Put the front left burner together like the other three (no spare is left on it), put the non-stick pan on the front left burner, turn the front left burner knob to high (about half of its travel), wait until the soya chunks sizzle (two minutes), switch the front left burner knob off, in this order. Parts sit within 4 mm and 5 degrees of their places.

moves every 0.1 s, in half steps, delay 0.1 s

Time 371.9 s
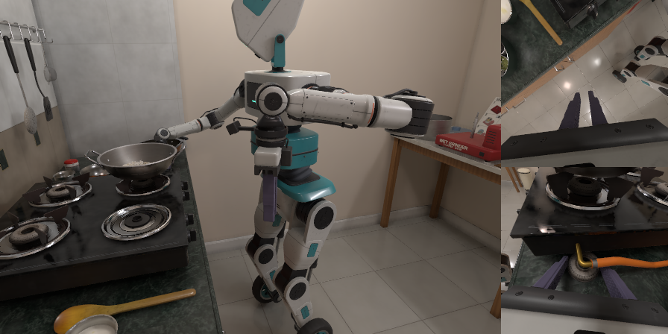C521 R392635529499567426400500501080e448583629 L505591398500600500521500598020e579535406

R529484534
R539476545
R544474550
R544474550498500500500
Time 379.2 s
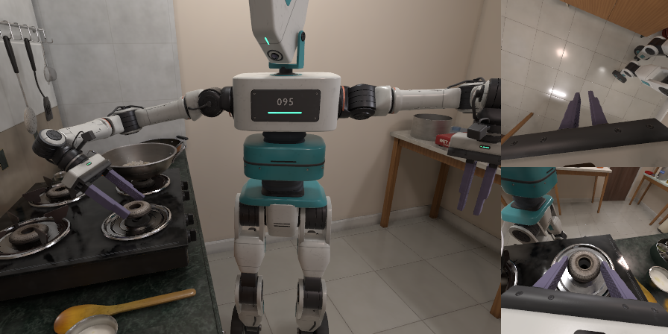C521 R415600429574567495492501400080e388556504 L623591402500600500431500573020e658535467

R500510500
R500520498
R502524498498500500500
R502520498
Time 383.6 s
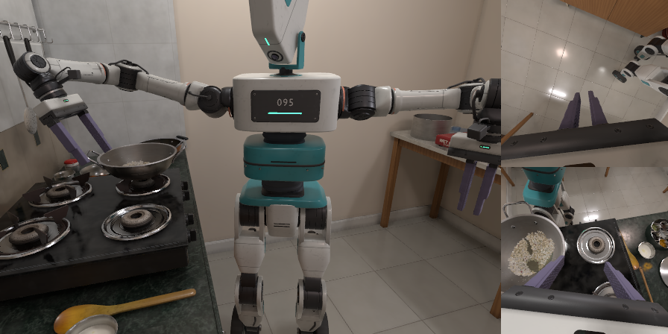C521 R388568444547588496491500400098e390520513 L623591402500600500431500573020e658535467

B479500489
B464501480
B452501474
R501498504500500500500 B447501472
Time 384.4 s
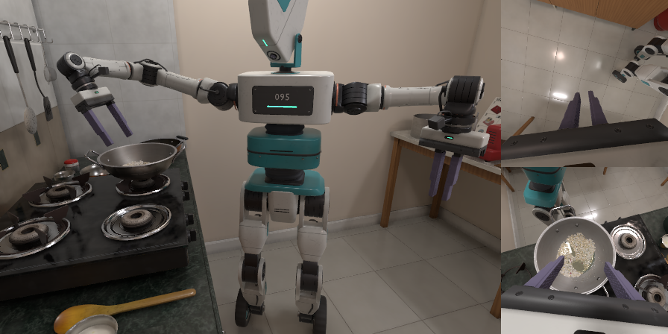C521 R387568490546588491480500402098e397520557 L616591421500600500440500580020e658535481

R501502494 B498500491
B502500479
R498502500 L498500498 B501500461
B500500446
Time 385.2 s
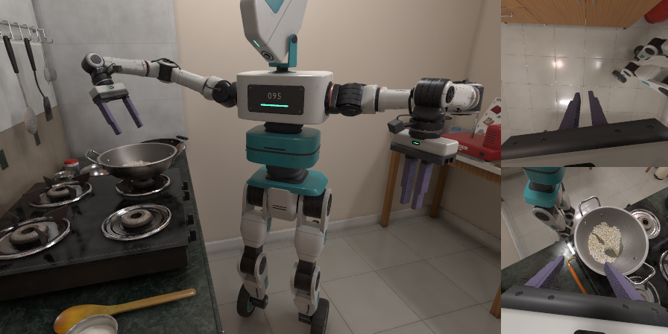C521 R381568525543588481459501409098e406520589 L589591408500600500459500591020e644535458

L502500502 B500500468
R502500498 B500500485
R501500494 L504502499
hold
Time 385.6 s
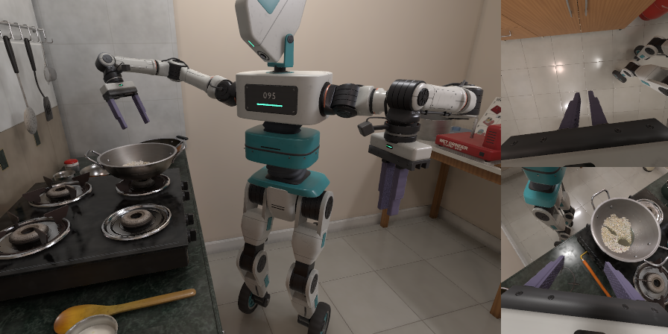C521 R381568541541588477449500414098e412520602 L575591403500600500469500595020e635535447

R500500500
hold
hold
hold
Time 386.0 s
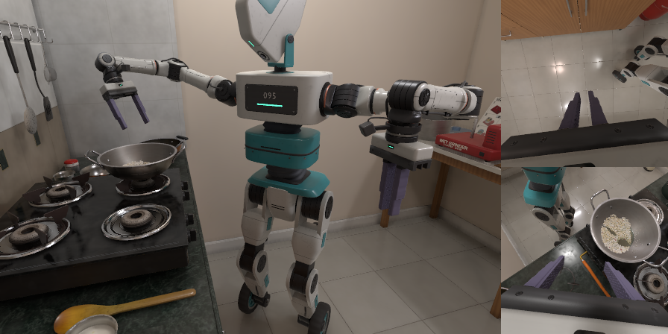C521 R381568540541588477450501414098e411520602 L576591403500600500468500595020e636535447

R490504526503500506481
R475508554506500511460
R464520576509500517460
R460536587511500521460
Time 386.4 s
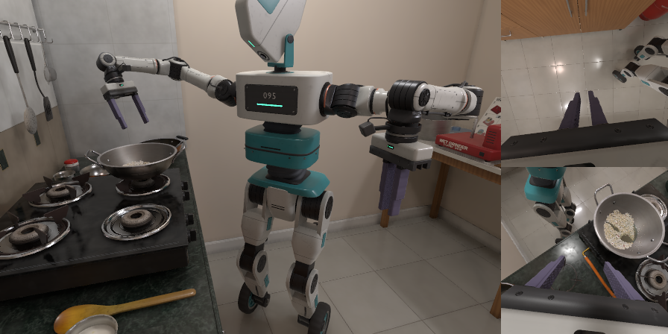C521 R378569545537590479450500414086e413518604 L576591403500600500468500595020e636535447

R462552584513500522477
R464566576513500522481
R469580565513500520500
R472588557511500519500
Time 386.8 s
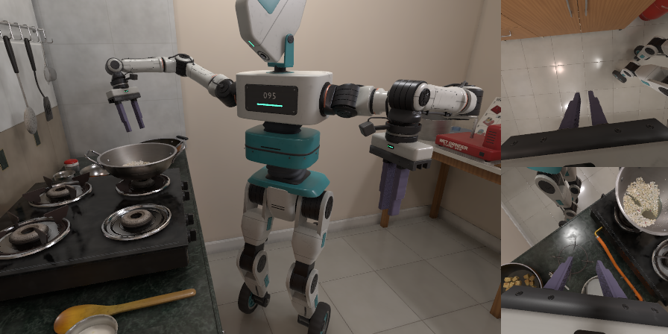C521 R370580563522597487450500414048e420514610 L576591403500600500468500595020e636535447

R475592550510500517500
R476594546510500517500
R478592544510500517500
R480588543508502515500
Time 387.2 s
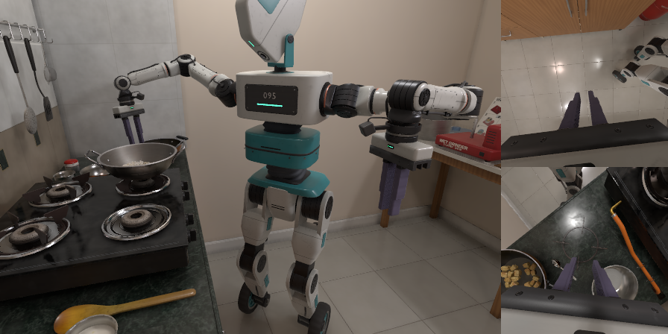C521 R364600574510599494450500414039e422515612 L576591403500600500468500595020e636535447

R483570535506502513500
R487550524505500509500
R492526513
R497508505502500502500
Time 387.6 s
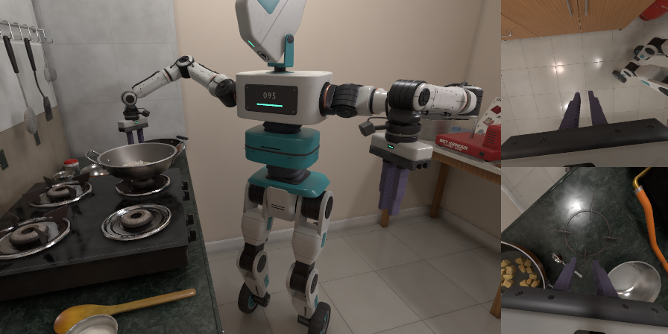C521 R361616582501600499449500414039e421516612 L576591403500600500468500595020e636535447

hold
hold
R500520498
R499540496500498502500
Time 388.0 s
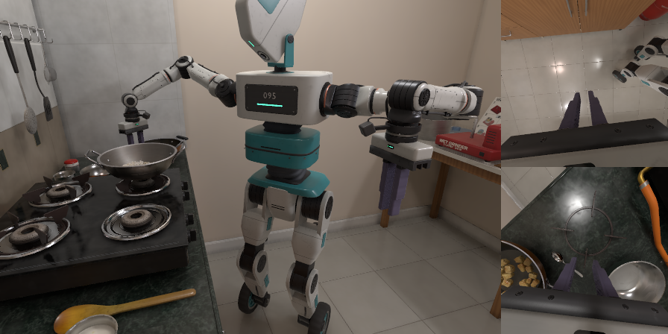C521 R360617583500600500449500414039e421517612 L576591403500600500468500595020e636535447

R499548496
R501546496
R500544498
R500542500
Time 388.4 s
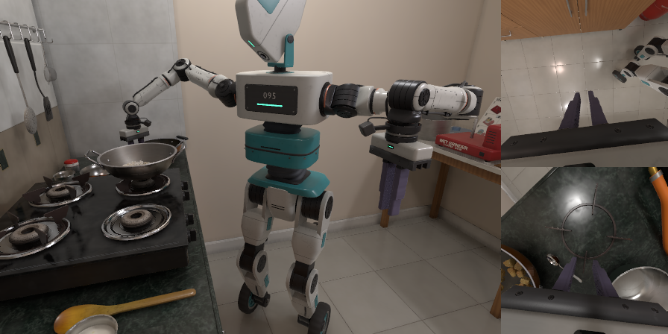C521 R360626582500600500450500413039e418520611 L576591403500600500468500595020e636535447

R500538500
R500532500
R500518500
R500506500
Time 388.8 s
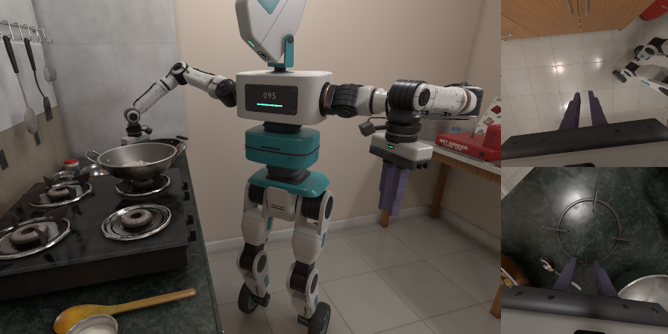C521 R360634582500600500450500413039e416523609 L576591403500600500468500595020e636535447

hold
R500500500
R500500500500500500460
hold
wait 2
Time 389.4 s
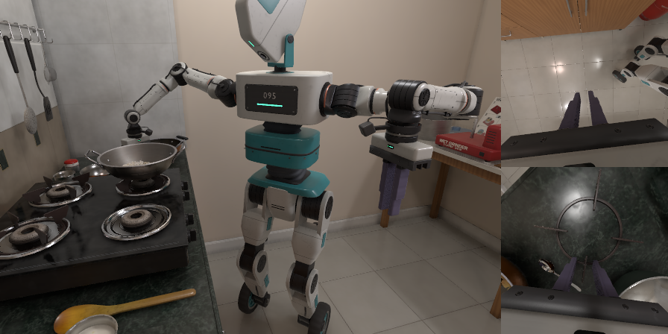C521 R360635582499600500450500413039e415524609 L576591403500600500468500595020e636535447

hold
hold
R500496500
R500474500
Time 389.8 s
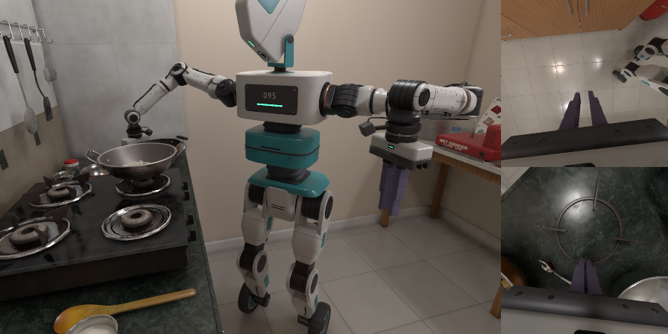C521 R360635582499600500450500413003e415524609 L576591403500600500468500595020e636535447

R500448500
R499424492498496500500
R499408482498490498500
R498404470500486498500
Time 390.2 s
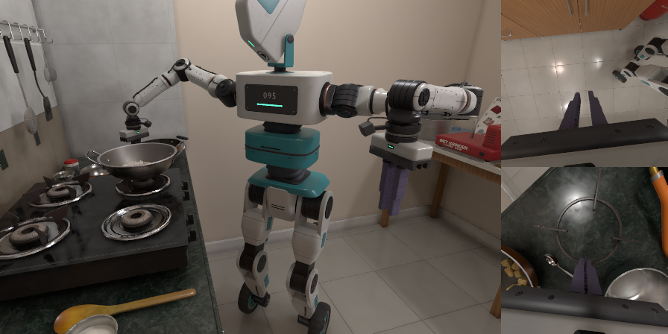C521 R360625581499600500451499413003e418519611 L576591403500600500468500595020e636535447

R497406462500484498500
R496408458500482498500
R496408458500480500500
R496410458500480500500
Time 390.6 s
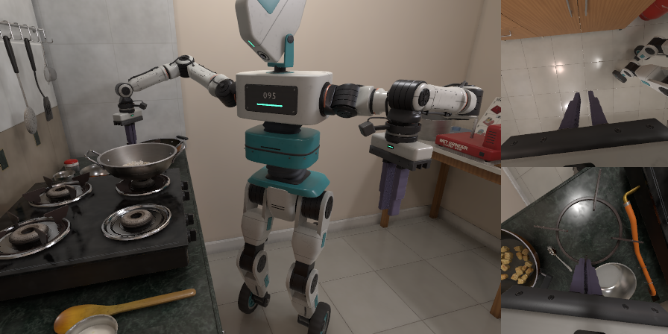C521 R359602573500600500464500407003e421516611 L576591403500600500468500595020e636535447

R498410456498480498500
R496410456498480498500
R496410458500482500500
R496412458500482500500e478500475
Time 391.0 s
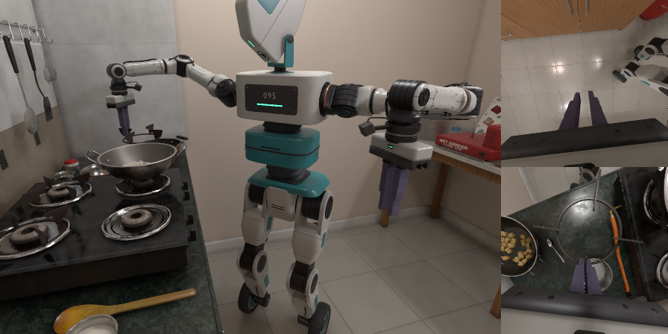C521 R358582563500600500479500402003e419515609 L576591403500600500468500595020e636535447

R496416460500482498500e475498469
R497432466498484498500e480494471
R499450476498490500500e491484479
R500472488e498484488
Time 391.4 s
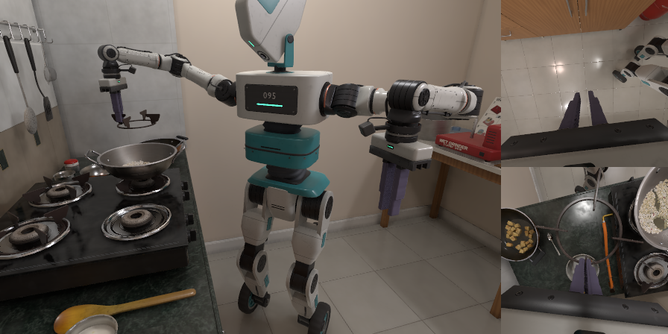C521 R358566556500600500491500400003e414515603 L576591403500600500468500595020e636535447

R499490494500498500500e499494494
R500500498e500500498
Re500500500
hold
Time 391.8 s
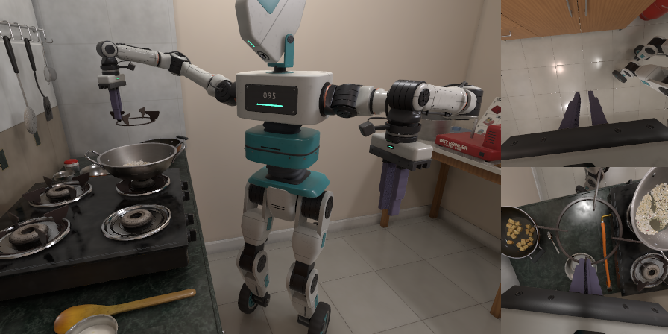C521 R358564555500600500492500400003e414513602 L576591403500600500468500595020e636535447

hold
B500500501
B500500507
B500500518
R502498500500500498500 B500500531
